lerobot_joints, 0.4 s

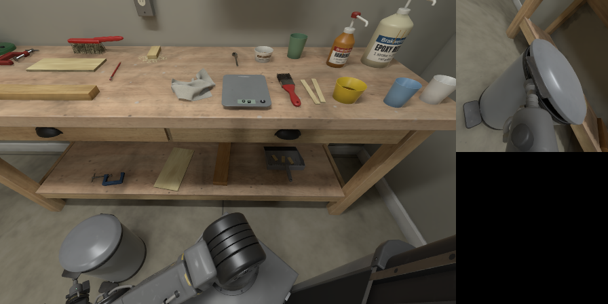R joints -68 106 -22 43 102 -56 88, 534 429 356, 96 -13 -23, 13 -54 83, 40. Torso joints 199. Base. Camera -8 94 1252, 44 -49 -75, -74 -67 0
{"j1.pos": -68.0, "j2.pos": 105.7, "j3.pos": -22.0, "j4.pos": 42.7, "j5.pos": 101.9, "j6.pos": -56.3, "j7.pos": 87.9, "grip.pos": 100, "t1.pos": 198.9, "forward.pos": 0.0, "left.pos": 0.0, "turn_left.pos": 0.0}

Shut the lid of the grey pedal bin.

{"j1.pos": -68.1, "j2.pos": 106.0, "j3.pos": -22.4, "j4.pos": 43.9, "j5.pos": 100.2, "j6.pos": -52.4, "j7.pos": 89.8, "grip.pos": 100, "t1.pos": 199.9, "forward.pos": 0.0, "left.pos": 0.0, "turn_left.pos": 0.0}
